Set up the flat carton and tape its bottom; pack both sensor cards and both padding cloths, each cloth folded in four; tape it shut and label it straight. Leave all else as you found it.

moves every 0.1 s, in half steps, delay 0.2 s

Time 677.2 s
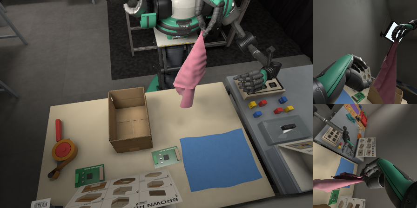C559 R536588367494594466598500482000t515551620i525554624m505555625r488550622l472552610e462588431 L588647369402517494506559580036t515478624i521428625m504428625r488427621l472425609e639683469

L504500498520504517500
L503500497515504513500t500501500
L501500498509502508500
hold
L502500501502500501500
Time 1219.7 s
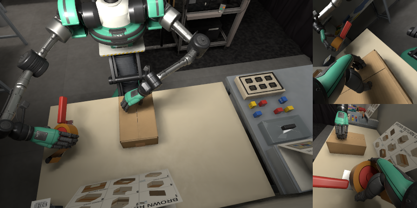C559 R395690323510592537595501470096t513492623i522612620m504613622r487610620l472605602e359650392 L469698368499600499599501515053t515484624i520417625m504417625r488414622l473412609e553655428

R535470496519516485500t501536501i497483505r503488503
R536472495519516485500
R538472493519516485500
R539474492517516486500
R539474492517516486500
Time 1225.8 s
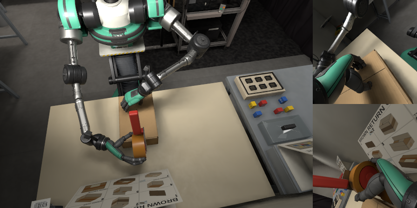C559 R481683309593497537537511408096t514492623i520612620m503613622r487609621l472605602e399668391 L469698368499600499599501515053t515484624i520416625m504416625r488414622l473412609e553655428

R500498506
R499498504
R499500504t501533501m502482503r504484504
R500500506
R500500506500500500500
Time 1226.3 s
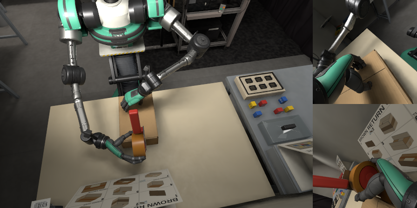C559 R481683310593497537537511408096t513492623i520612620m503613622r487609621l472605602e396671392 L469698368499600499599501515053t515484624i520417625m504416625r488414622l473412609e553655428

R499498507r504486503
R500498506
hold
Rt504532502m501480503r504485503
hold
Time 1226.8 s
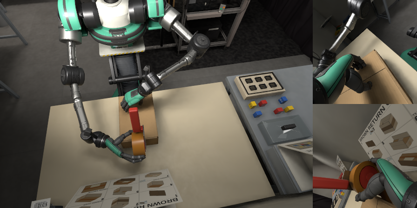C559 R481683311593498537537510408096t512492623i521612620m504613622r487610621l472605602e394673393 L469698368499600499599501515053t515484624i520417625m504417625r488414622l473412609e553655428

hold
R500500506t505532502i496486504r503484504
hold
R500496506
R502492507t506532502m500481503r503485503
R502488504e487494497
R502484504t508532502i495485504m500480503
R500482503r503483504
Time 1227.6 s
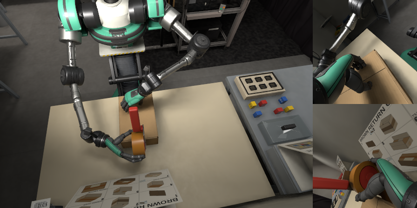C559 R480683312593498536536510407096t512492623i521612620m504613622r487610621l472605602e393674394 L469698368499600499599501515053t515484624i520417625m504416625r488414622l473412609e553655428

R500484503 L505518504
R503486503
R503486503t509532502i495486504l499499500
R503486503
R502486504
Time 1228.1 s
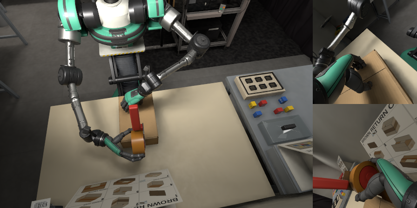C559 R480680312593498537537509407096t513492623i521612620m503613622r487610621l472605602e391673393 L469698368499600499599501515053t515485624i520417625m504417625r488414622l473412609e553655428

R502486504
R500488503
hold
R502494504
hold
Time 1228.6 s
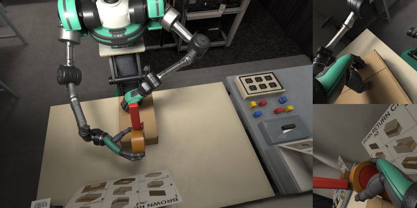C559 R480677312593498537537509407096t513492623i521612620m503613622r487610621l471604602e390672393 L469698368499600500599501515053t515485624i520417625m504417625r488414622l473412609e553655428

R503496503
Rt509532502r503485504l501501500
hold
hold
R502496504t509532502i494487504r503486503l500498501
R502492504
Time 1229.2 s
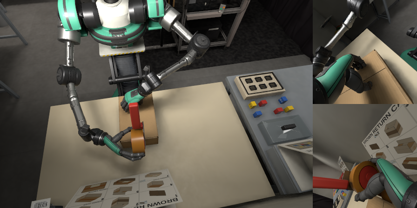C559 R481676312593498537537509407096t514492623i521612620m503613622r487610621l472606601e390672392 L469698368499600500599501515053t515485624i520417625m504417625r488414622l473412609e553655428

R502490504
R503488505504498501500
R503488508m501481503l500501499
R503488508
R503490508506500500500
